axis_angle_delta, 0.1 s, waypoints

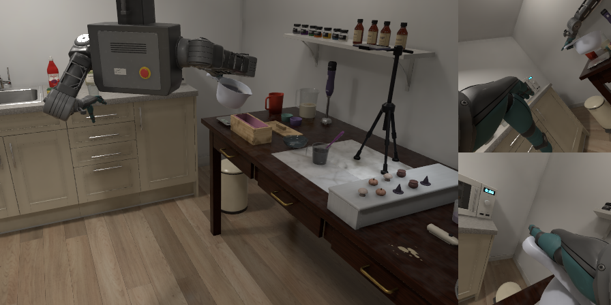R 757 -120 1068, 40 20 -90, 92 -16 37, 0, tips 64 98 77, 23 47 57, 5 45 54, -11 37 73. L 254 367 1000, 64 -6 -77, -75 18 -64, 96, tips 15 12 123, 21 -106 124, 4 -106 125, -13 -107 122. Base. Camera -1504 -707 1576, 90 20 -38, 22 -98 1

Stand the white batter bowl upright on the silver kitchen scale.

right position: 0.0 -0.1 -0.7; rotation: -0.80 0.14 0.58 5.2; thumb: 0.1 -0.2 0.3; index: 0.1 0.2 -0.1; middle: 0.0 0.2 -0.1; ring: 0.0 0.0 -0.4
left position: 0.1 0.0 0.0; rotation: -0.40 0.81 0.43 0.8
base: 0.0 0.0 0.0
